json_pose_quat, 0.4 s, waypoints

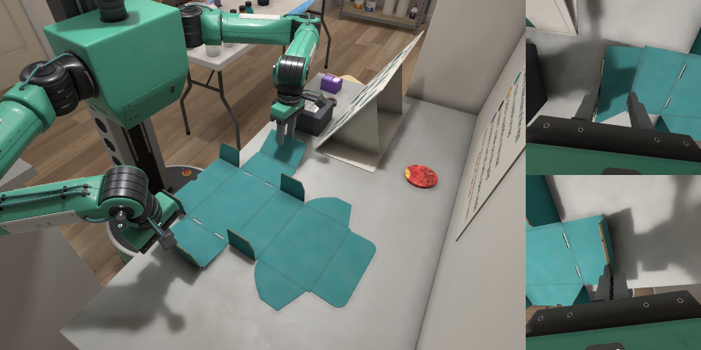R 554 -332 68, 1 21 -98, -1 -98 -21, 2. L 558 128 67, 0 -8 -100, 0 -100 8, 44. Base. Camera 965 -535 689, -42 56 -71, 81 59 -1
{"right": {"position": [0.554, -0.332, 0.068], "rotation": [0.104, -0.995, 0.003, -0.003], "gripper": 0.002}, "left": {"position": [0.558, 0.128, 0.067], "rotation": [0.041, 0.999, -0.001, 0.001], "gripper": 0.044}, "base": [0.000, 0.000, 0.000]}

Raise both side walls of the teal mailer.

{"right": {"position": [0.554, -0.330, 0.067], "rotation": [0.106, -0.994, 0.003, -0.003], "gripper": 0.001}, "left": {"position": [0.558, 0.124, 0.068], "rotation": [0.056, 0.998, -0.001, 0.001]}}
